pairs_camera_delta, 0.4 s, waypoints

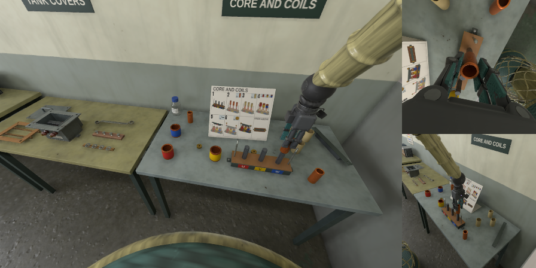R 355 26 640, -1 73 68, -18 67 -72, 33. Base. Camera 640, 0 -73 -68

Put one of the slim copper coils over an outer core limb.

position x=+0 y=+26 z=+23 grip=-6 | base forward=+0 left=+0 turn_left=+0.0
